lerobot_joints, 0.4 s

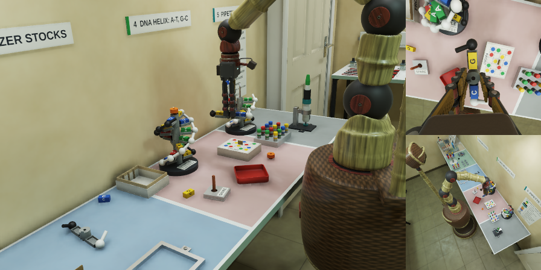R joints 26 -6 32 101 1 51 -20, 455 -201 216, 1 1 -100, -12 -99 -1, 28. Torso joints 164. Base. Camera 231 1060 603, 24 -90 -35, -97 -24 -5
{"j1.pos": 25.9, "j2.pos": -5.6, "j3.pos": 32.5, "j4.pos": 101.5, "j5.pos": 1.1, "j6.pos": 51.5, "j7.pos": -19.8, "grip.pos": 21, "t1.pos": 163.9, "forward.pos": 0.0, "left.pos": 0.0, "turn_left.pos": 0.0}

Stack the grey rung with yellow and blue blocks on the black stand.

{"j1.pos": 37.0, "j2.pos": 2.3, "j3.pos": 29.1, "j4.pos": 91.6, "j5.pos": 0.6, "j6.pos": 56.7, "j7.pos": -52.5, "grip.pos": 14, "t1.pos": 163.9, "forward.pos": 0.0, "left.pos": 0.0, "turn_left.pos": 0.0}
